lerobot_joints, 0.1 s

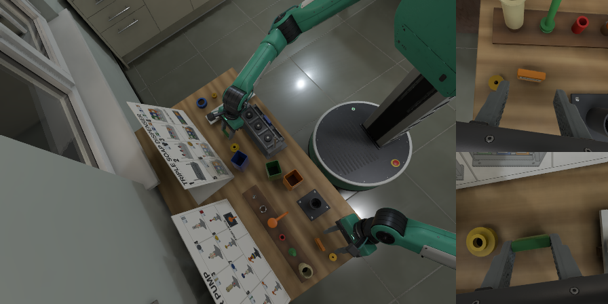R joints 47 26 -49 76 -139 75 22, 740 -203 37, 36 8 -93, 22 -98 0, 43. L joints 78 65 -104 114 -136 53 67, 591 348 92, 52 0 -85, 0 -100 0, 55. Torso joints 691. Camera 760 226 958, 2 -35 -94, -90 41 -17
{"right_j1.pos": 46.8, "right_j2.pos": 26.3, "right_j3.pos": -49.0, "right_j4.pos": 76.4, "right_j5.pos": -139.2, "right_j6.pos": 75.1, "right_j7.pos": 21.8, "right_grip.pos": 39, "left_j1.pos": 77.6, "left_j2.pos": 65.4, "left_j3.pos": -103.6, "left_j4.pos": 113.5, "left_j5.pos": -136.3, "left_j6.pos": 53.0, "left_j7.pos": 66.6, "left_grip.pos": 50, "t1.pos": 690.8}

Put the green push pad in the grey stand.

{"right_j1.pos": 46.8, "right_j2.pos": 26.3, "right_j3.pos": -49.1, "right_j4.pos": 76.5, "right_j5.pos": -139.2, "right_j6.pos": 75.1, "right_j7.pos": 21.8, "right_grip.pos": 30, "left_j1.pos": 77.6, "left_j2.pos": 65.4, "left_j3.pos": -103.6, "left_j4.pos": 113.5, "left_j5.pos": -136.3, "left_j6.pos": 53.0, "left_j7.pos": 66.6, "left_grip.pos": 50, "t1.pos": 690.8}
